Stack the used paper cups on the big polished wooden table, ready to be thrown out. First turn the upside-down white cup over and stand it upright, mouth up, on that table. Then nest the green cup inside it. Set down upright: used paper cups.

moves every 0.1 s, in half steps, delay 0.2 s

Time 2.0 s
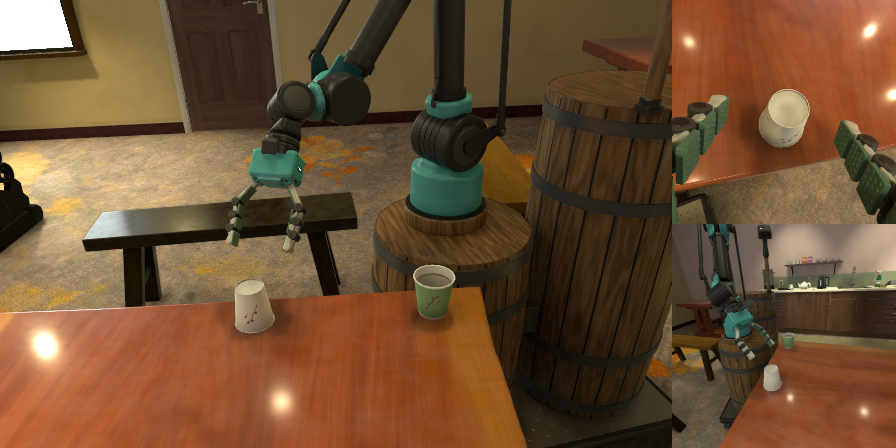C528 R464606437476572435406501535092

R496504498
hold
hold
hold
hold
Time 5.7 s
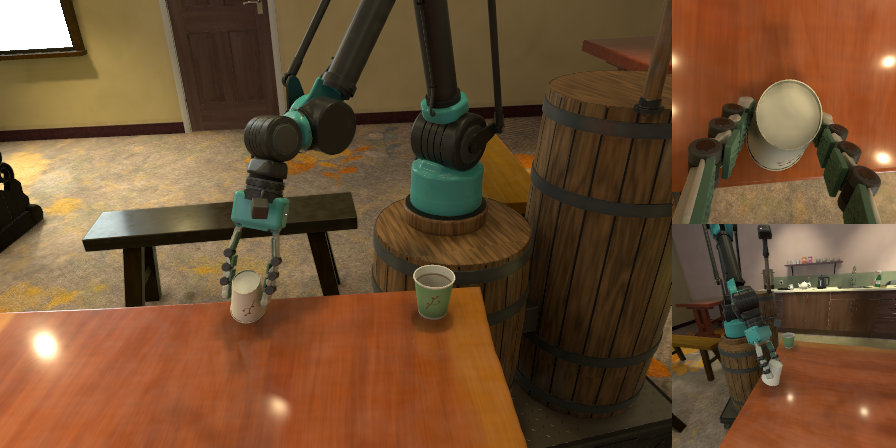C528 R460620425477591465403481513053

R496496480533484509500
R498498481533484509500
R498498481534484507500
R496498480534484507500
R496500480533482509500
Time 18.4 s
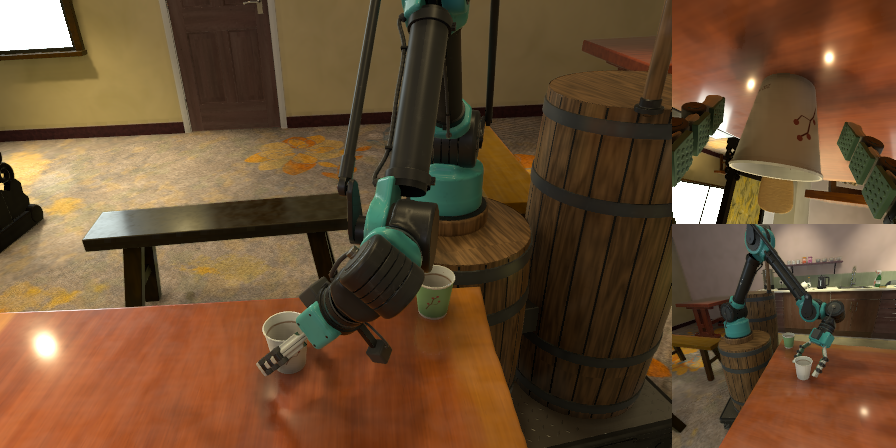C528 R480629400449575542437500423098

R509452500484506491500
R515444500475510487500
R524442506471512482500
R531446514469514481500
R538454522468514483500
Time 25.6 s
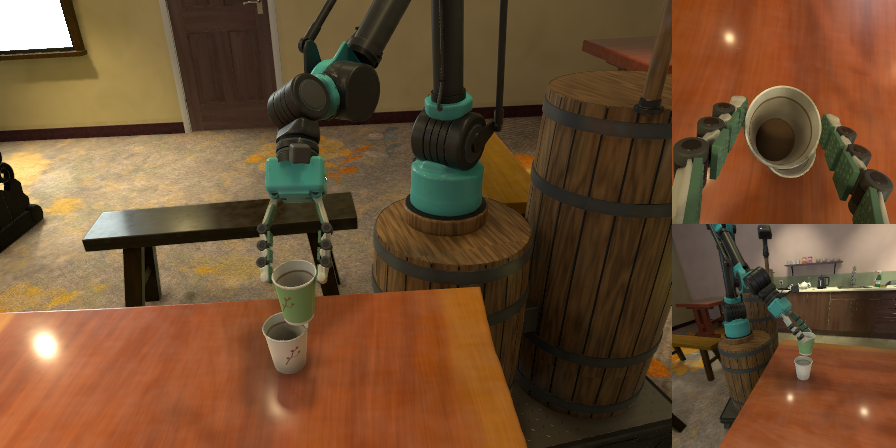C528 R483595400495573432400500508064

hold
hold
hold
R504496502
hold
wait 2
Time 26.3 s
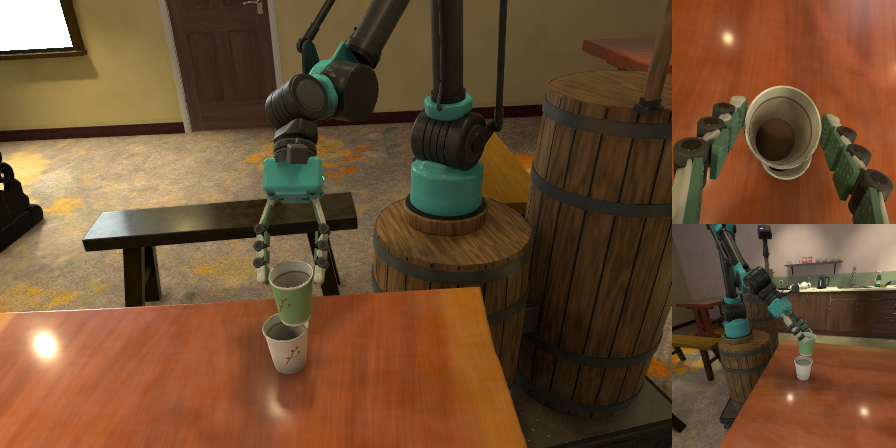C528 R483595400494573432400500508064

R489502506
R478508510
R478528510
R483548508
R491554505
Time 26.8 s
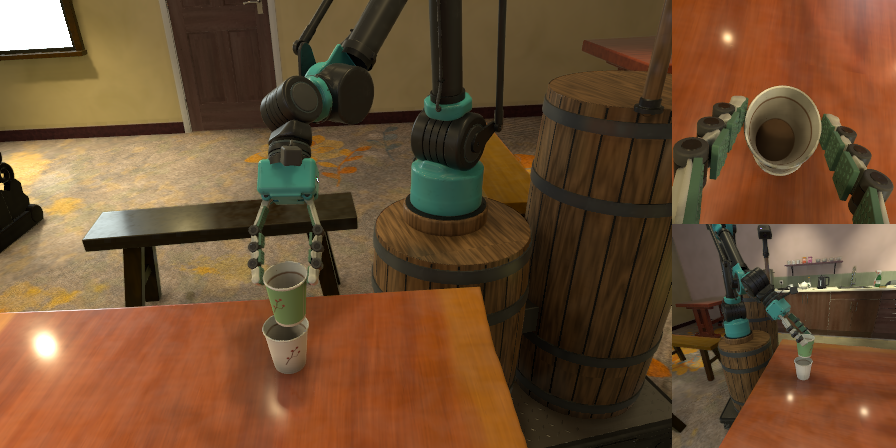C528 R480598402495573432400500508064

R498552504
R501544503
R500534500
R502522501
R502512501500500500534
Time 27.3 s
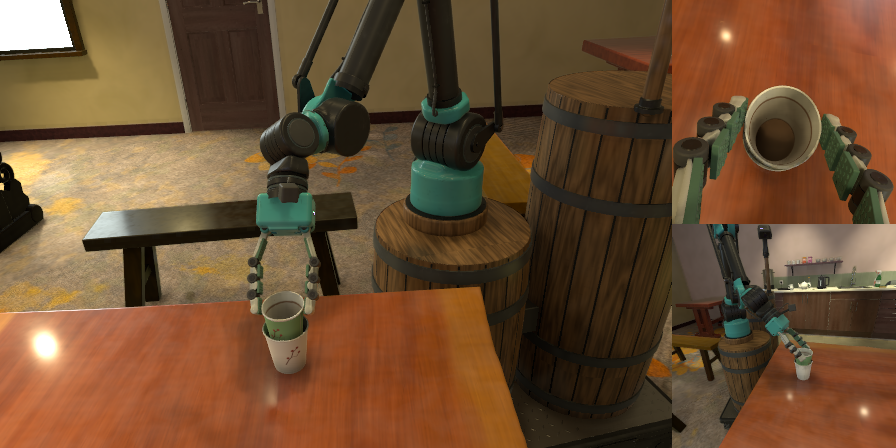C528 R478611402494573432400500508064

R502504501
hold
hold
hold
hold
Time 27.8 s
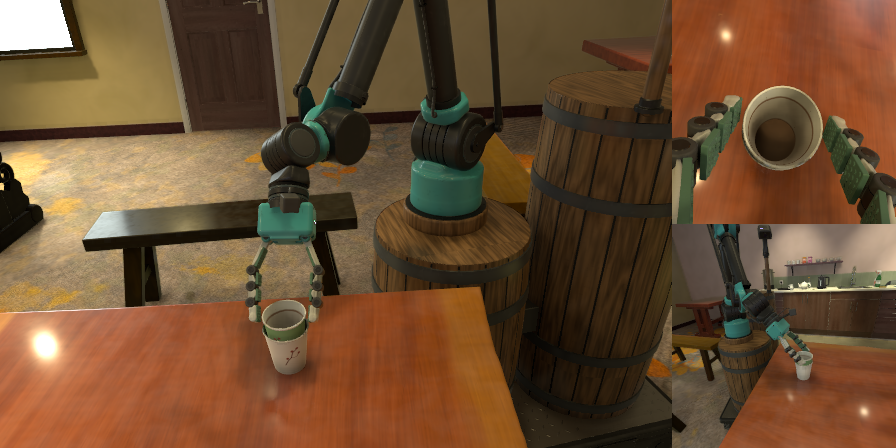C528 R479613402494573432400500508086

hold
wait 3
R501484512
R503468523
R504444539
R505428551
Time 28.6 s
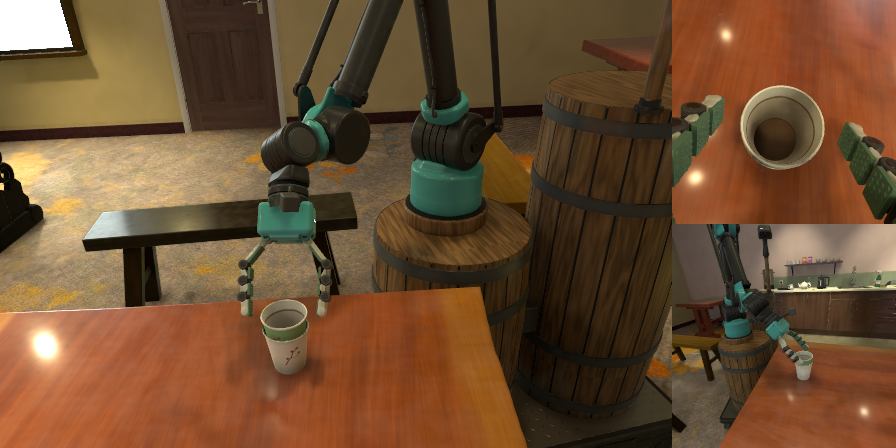C528 R479611403494573432400500508098

R506426553
R505436546
R505452533
R502470521
R500484509
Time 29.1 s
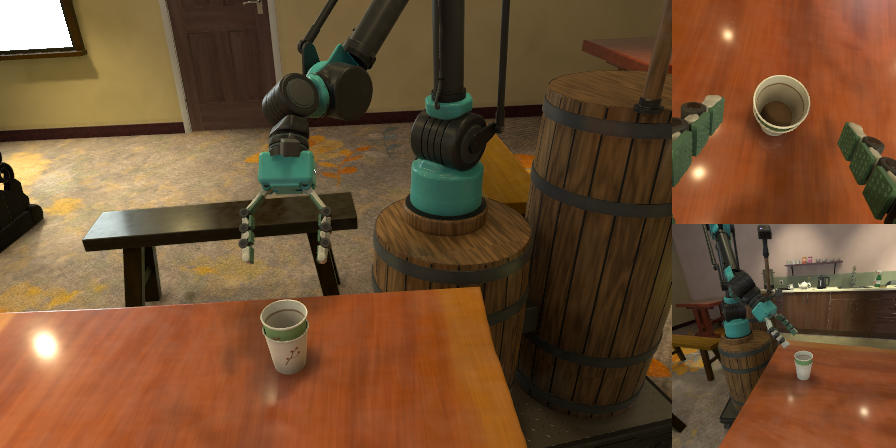C528 R480595416495573432400500508098

hold
hold
hold
hold
hold
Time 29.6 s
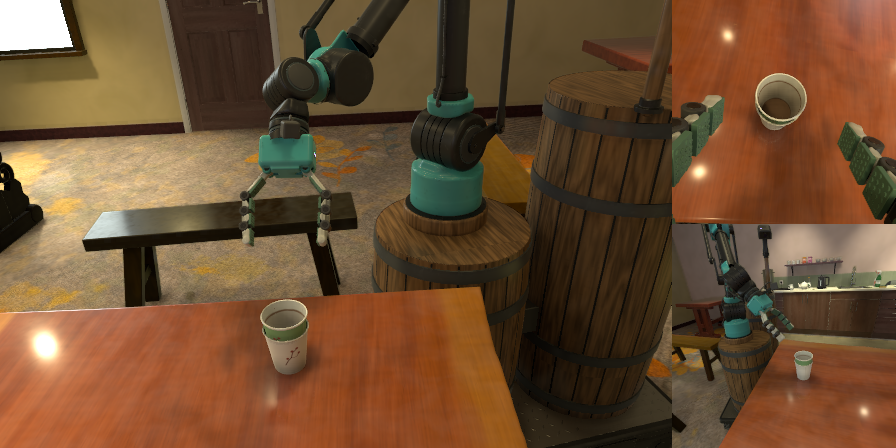C528 R480592417494573432400500508098

hold
R500498500
hold
hold
hold
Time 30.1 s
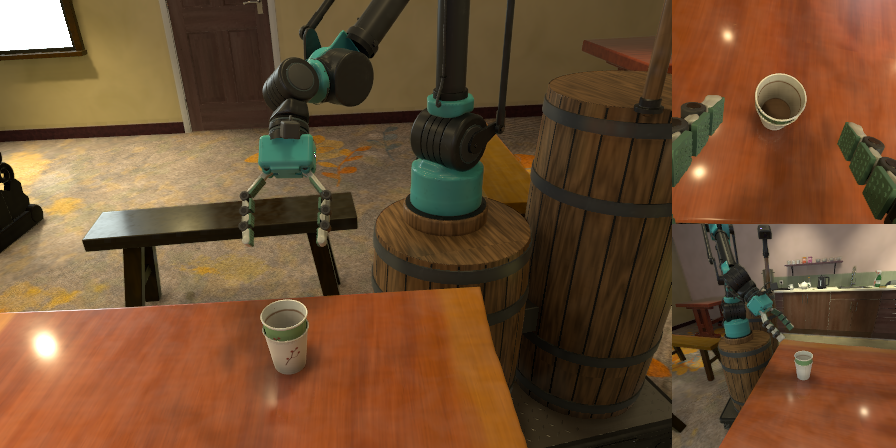C528 R480592417494573432400500508098

done
